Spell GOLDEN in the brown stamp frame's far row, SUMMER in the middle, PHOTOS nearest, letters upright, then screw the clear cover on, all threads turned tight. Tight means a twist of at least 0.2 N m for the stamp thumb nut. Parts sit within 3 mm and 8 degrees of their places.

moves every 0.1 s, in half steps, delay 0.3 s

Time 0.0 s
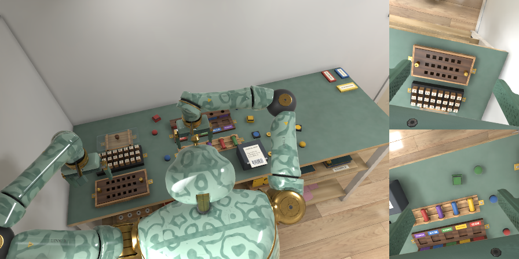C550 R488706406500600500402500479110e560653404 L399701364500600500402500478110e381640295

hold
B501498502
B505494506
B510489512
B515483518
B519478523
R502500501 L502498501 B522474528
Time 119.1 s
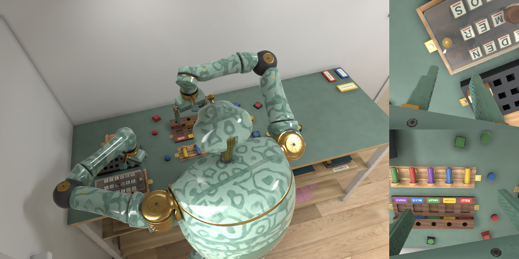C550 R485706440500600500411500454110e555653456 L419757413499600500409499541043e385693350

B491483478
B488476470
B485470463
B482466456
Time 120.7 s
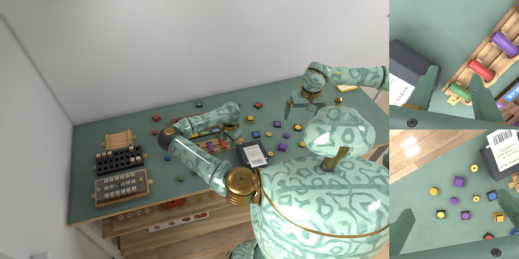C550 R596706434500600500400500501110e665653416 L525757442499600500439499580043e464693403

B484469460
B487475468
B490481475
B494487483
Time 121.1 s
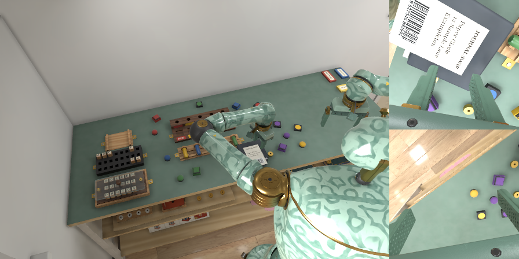C550 R629706421500600500401500517110e694653392 L560757440499600500453499588043e494693410

B497493492
hold
hold
hold
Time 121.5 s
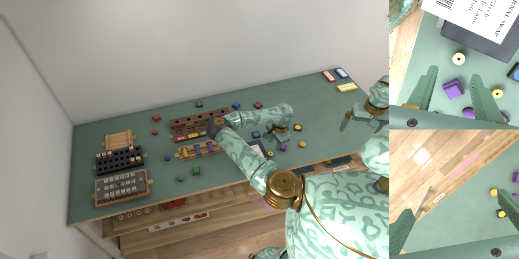C550 R645706412500600500403500525110e707653378 L578757436499600500460499592043e510693413

hold
L500524504
L499552511
L497566514
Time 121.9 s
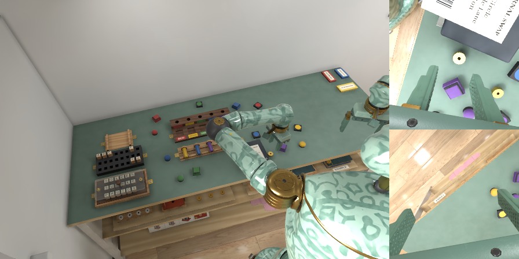C550 R645706412500600500403500525110e708653378 L578757437499600500460500592043e510693413

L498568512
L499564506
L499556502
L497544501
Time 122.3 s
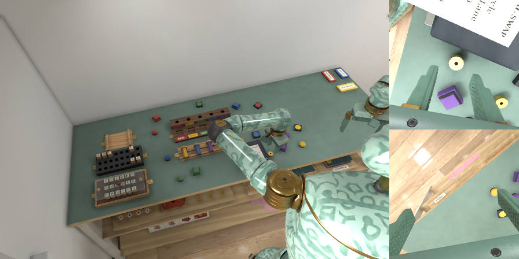C550 R645706412500600500403500525110e708653378 L578766439499600500460500592043e511698413

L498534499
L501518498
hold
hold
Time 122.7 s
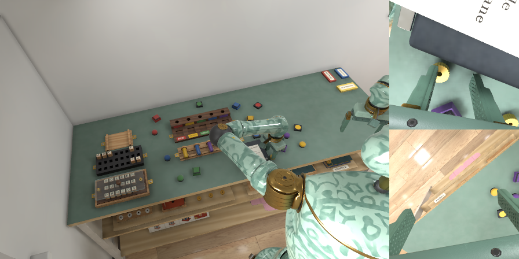C550 R645706412500600500403500525110e708653378 L578779440499600500460500592043e513704413

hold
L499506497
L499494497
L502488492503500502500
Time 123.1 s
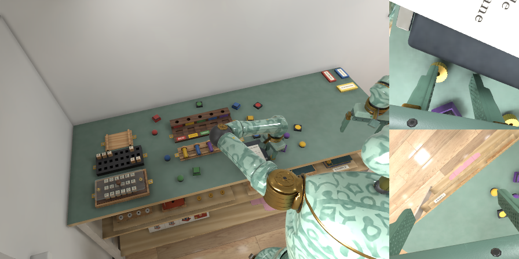C550 R645706412500600500403500525110e708653378 L578779440500600499460501592042e513705413

L506484485
L509490480
L510500478
L509514484
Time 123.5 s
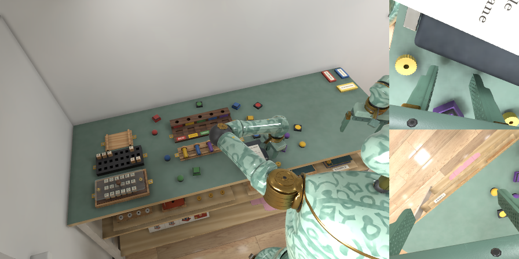C550 R645706413500600500403500525110e708653378 L578778439500600500460500592043e513704413

L505522491
L500528496
L499528497
L500516500
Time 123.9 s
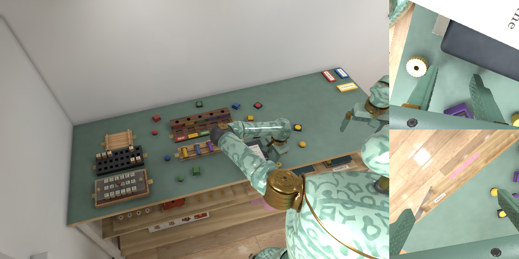C550 R645706412500600500403500525110e708653378 L580779435499600501460499592043e513704414

hold
hold
L500476500
L502448497
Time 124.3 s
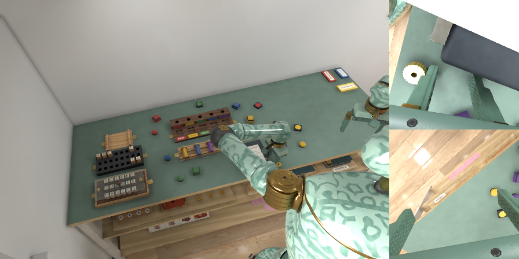C550 R645706412500600500403500525110e708653378 L580782435500600501460499592043e514707414

L510450483
L514474467
L518492457
L520500456
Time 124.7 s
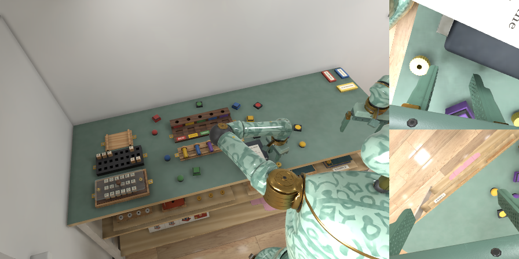C550 R645706413500600500403500525110e708653378 L580777435499600501460499592043e513704414

L514506467
L507512479
L503522490
L501528498
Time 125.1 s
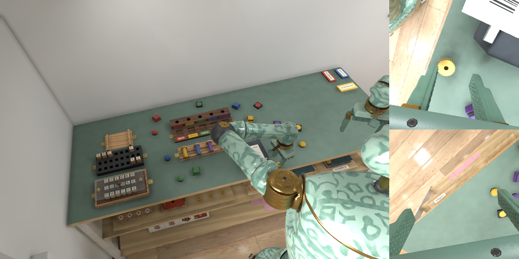C550 R645706412500600500403500525110e708653378 L584774426499600501460498592043e514703415

L500526500
L498520499
L498512499
L500504500
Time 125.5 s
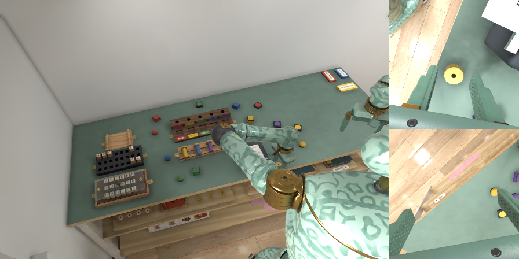C550 R645706412500600500403500525110e708653378 L585778424499600501460499592043e515705415

hold
hold
L501498498500500500472
hold
hold
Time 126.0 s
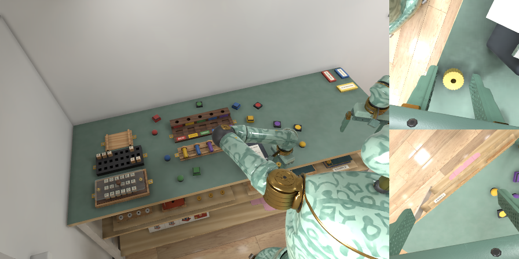C550 R645706412500600500403500525110e708653378 L585782424499600501460499592043e516707415

hold
L498492499
L500460500
L500426500500498500500
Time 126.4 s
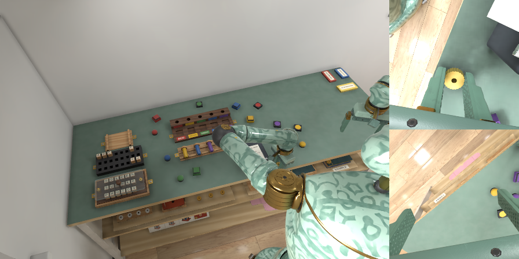C550 R645706412500600500403500525110e708653378 L585781424499600501460499592023e516707415

L497416505500484500500
L489424512497468501500
L470438532497462501500
L452454551500462500500
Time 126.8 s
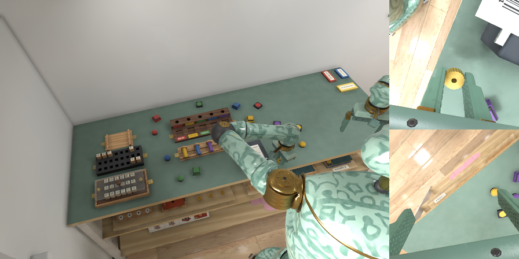C550 R645706412500600500403500525110e708653378 L585771424499600501459499591023e515702415

L441470563500462500500
L435482569500460500500
L436490572502460501500
L438496568502462501500
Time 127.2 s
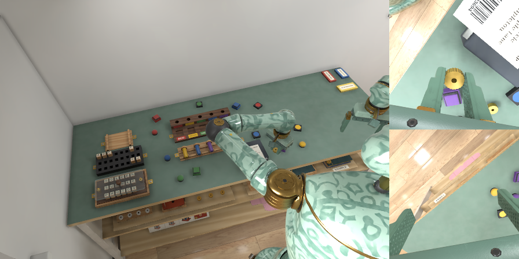C550 R645706412500600500403500525110e708653378 L577759433499600500435499576023e510694412

L449498554502462501500
L462498538502456501500
L482498520502432501500
L494500506502412501500e502484501
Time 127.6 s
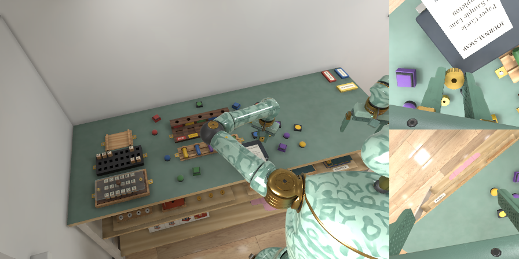C550 R645706412500600500403500525110e708653378 L566757446499600500418500557023e504693408

L500498500502438501500
L501498498500478500500
hold
hold
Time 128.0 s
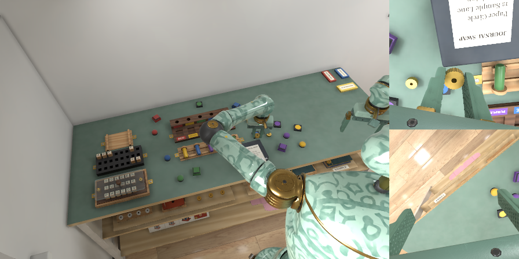C550 R645706412500600500403500525110e708653378 L560757451499600500401499512023e504691407

B500501501
B501506507
B503515518
B505525531
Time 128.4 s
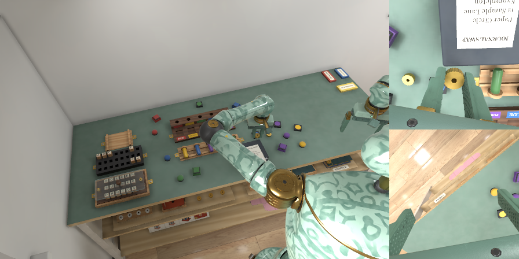C550 R645706412500600500403500525110e708653378 L560757451499600500400499502023e504691407

B506536543
B507545553
B507552562
B507557569
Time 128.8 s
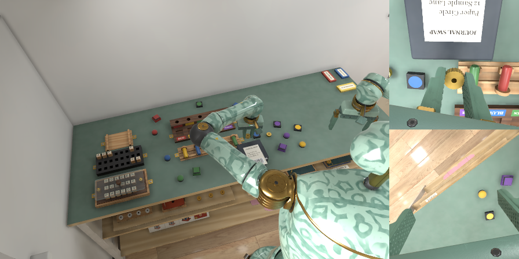C550 R632706418500600500402500518110e699653385 L545757451498600500400498496023e494691405

B508561572
B508562574
B508562574
B508558570
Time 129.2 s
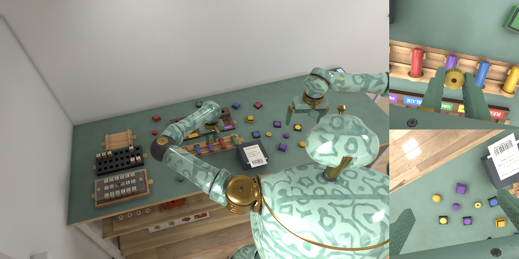C550 R590706428500600500400500499110e665653407 L498757444499600500403499477023e459691390

B508554564
B507547556
B506539547
B504529536
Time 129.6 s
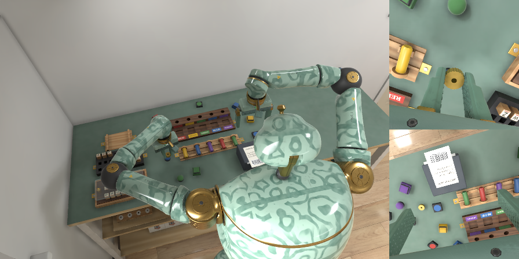C550 R541706429500600500402500478110e618653426 L448758425499600500410499456023e422691364

B503519523
B502509510
hold
hold
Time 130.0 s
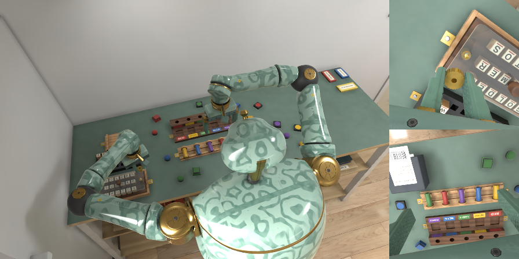C550 R512706425501600500406500466110e586653432 L420758409500600500416499445023e400691342

hold
hold
hold
hold
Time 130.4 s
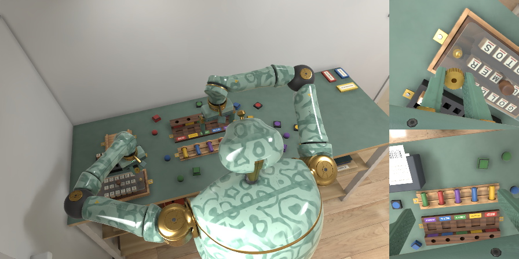C550 R511706425500600500406500465110e582653433 L419757408499600499417499444023e398691340

hold
hold
hold
L506514490
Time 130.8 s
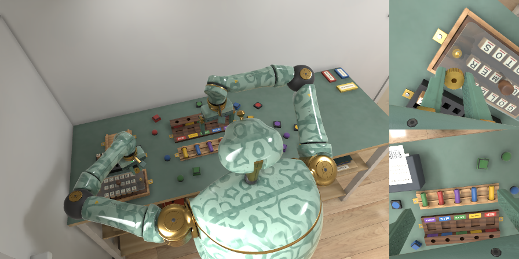C550 R510706425500600500406500465110e582653433 L419757408499600499417499444023e398691340

L509530480501500498500
L506532481
L504524489
L502520497
L501520498
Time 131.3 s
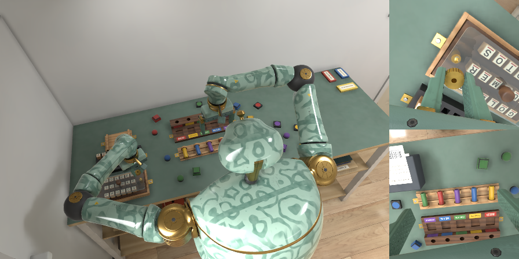C550 R510706425500600500406500465110e582653433 L420761406499600500417499444023e398692338

L501518498
L500514500502508501500
L500508500502544501500
L500502500500584500500
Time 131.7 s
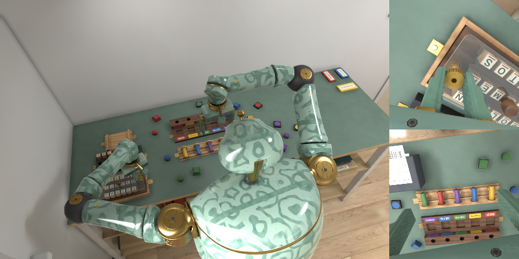C550 R510706425500600500406500465110e582653433 L420766405500600500417500444023e397694338

L501500498499604502500
L501500498499610502500
L501500498500610500500
L501500498500608500500
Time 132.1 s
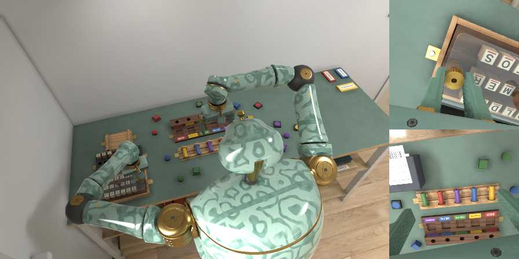C550 R511706425500600500406500465110e582653433 L421768405500600500407500464024e397696338

L501500498499608502500
L501500498499610502500e500502500
L501500498499608502500
L501500498499608502500
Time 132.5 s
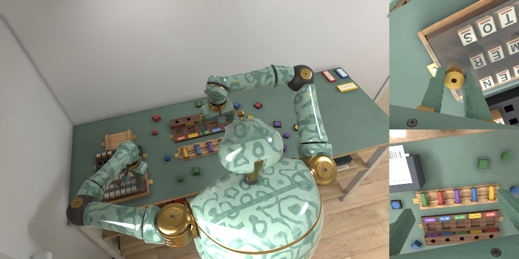C550 R510706425500600500406500465110e582653433 L421768405500600500414500551023e397698337

L501500498500610500500
L501500498500610500500
L501500498500608500500
L499500497500608500500
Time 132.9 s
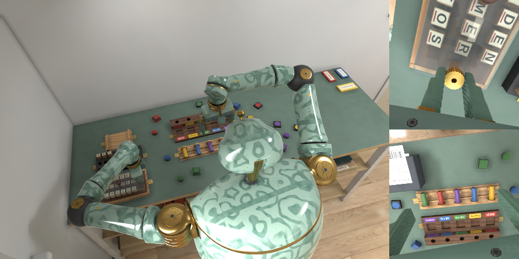C550 R510706425500600500406500465110e582653433 L421768405499600500477500597023e398699337

L499500497500608500500
L499500497499608502500
L499500497499608502500e500502500
L499500497499608502500
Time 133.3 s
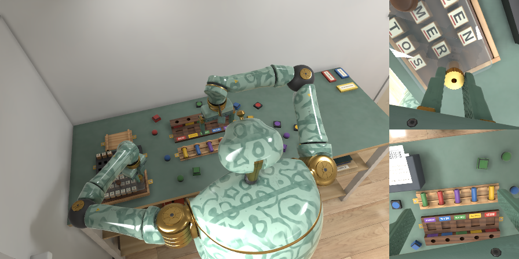C550 R510706425500600500406500465110e582653433 L421768405500600500555500584023e398702336

L499500497499608502500
L499500497499608502500
L499500497499610502500
L499500497499602502500
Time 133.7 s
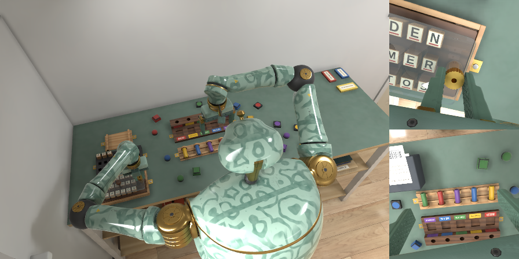C550 R510706425500600500406500465110e582653433 L421768405500600500598500518023e398703336

L499500497499564502500
hold
hold
hold
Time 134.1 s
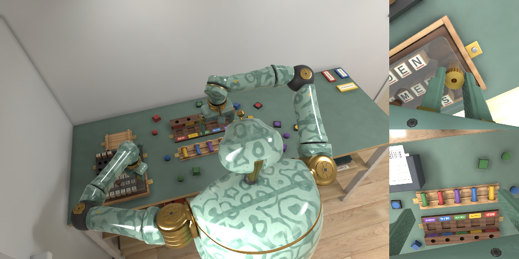C550 R510706425500600500406500465110e582653433 L421768405500600501582501443023e398705336

L499498497500500500511
hold
L500496500
L502498501499492502500
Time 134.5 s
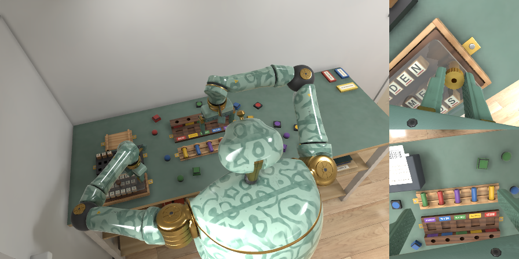C550 R510706425500600500406500465110e582653433 L421768405500600501576501435023e398705336

L502498501499452502500
L500498500500412500500
L500498500501392498500e499486502
L500500500500388500500
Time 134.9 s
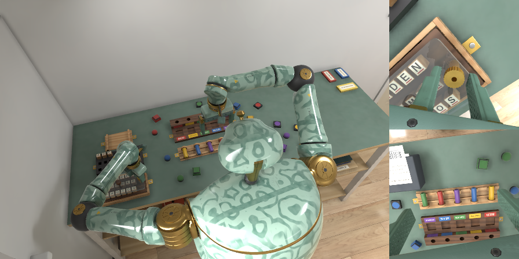C550 R510706425500600500406500465110e582653433 L421768405500600500577500436034e398705336

L500498500500388500500
L501498498500388500500
L501498498500388500500
L501500498500386500500
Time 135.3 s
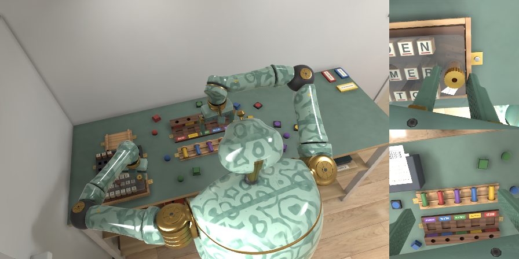C550 R510706425500600500406500465110e582652432 L421768405500600500600500504034e398703336

L502498501502388501500
L500498500502388501500e500488504
L500498500500388500500
L500498500500388500500
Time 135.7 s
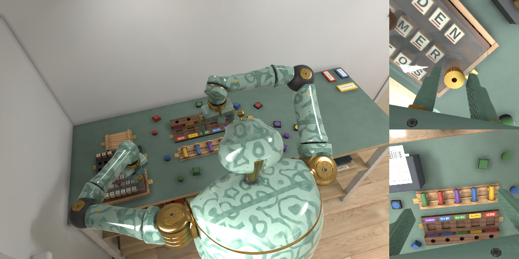C550 R510706425500600500406500465110e582652433 L421768405500600500564500577034e398702336

L501500498500386500500
L501500498500386500500
L501498498500388500500e500486504
L502498501501388498500
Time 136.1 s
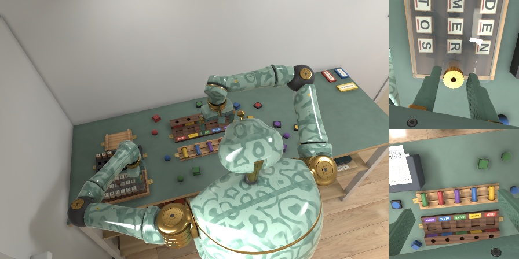C550 R510706425500600500406500465110e582652433 L421767405500600500496500600034e398700337

L502498501501388498500
L500500500500388500500
L500498500500388500500
L501498498500388500500
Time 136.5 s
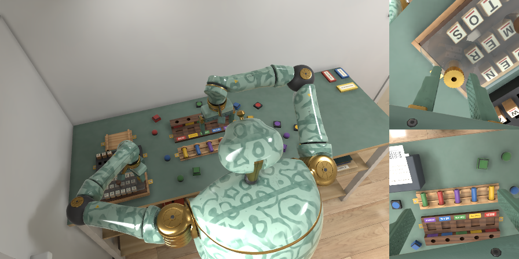C550 R510706425500600500406500465110e582653433 L421767405500600500417500556034e398697337

L501498498500388500500
L501500498500388500500e500486504
L502500501500388500500
L502498501500388500500
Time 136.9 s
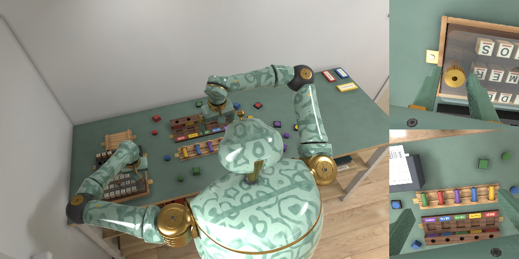C550 R510706425500600500406500465110e582652433 L421767405500600500403500475034e398696338

L500498500503388499500
L501498498502394501500
L501498498500434500500
L500498500500476500500
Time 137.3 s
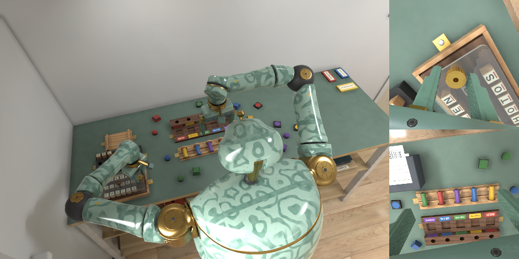C550 R510706425500600500406500465110e582653433 L421767405500600499453499412034e398694339

hold
L500500500500500500481
hold
hold
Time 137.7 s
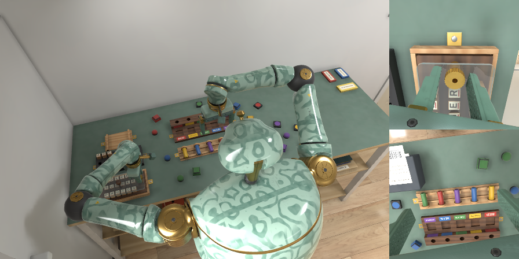C550 R510706425500600500406500465110e582653433 L421767405499600500502500400034e398693339

hold
L501500498500508500500
L501500498500548500500
L501500498500588500500
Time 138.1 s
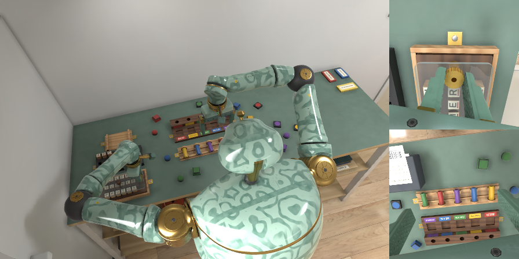C550 R510706425500600500406500465110e582653433 L421767405499600500502500400023e398693339

L501500498500608500500e499504497
L501500498500612500500
L501500498500612500500
L501500498500612500500
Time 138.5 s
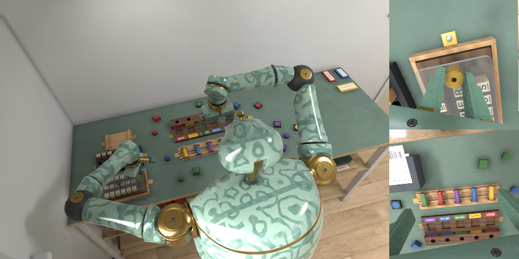C550 R510706425500600500406500465110e582653433 L421767405499600500469500405023e398694339

L501500498500612500500
L500500500499614502500
L502500501499612502500
L502500501500612500500
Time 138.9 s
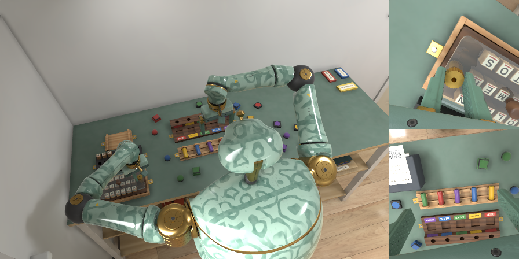C550 R510706425500600500406500465110e582653433 L421767405500600500409500459023e397695338

L503500499500612500500
L501500498500612500500e502504501
L501500498500614500500
L501500498500614500500
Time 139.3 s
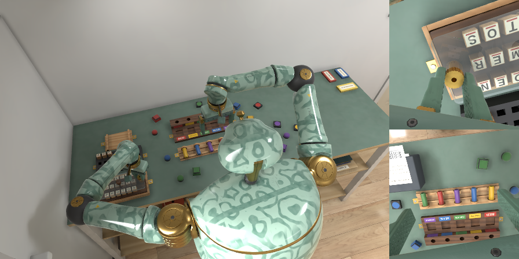C550 R510706425500600500406500465110e582653433 L421767405500600500408500540023e397698338

L501500498499612502500
L501500498499612502500
L501500498500612500500
L501500498500612500500
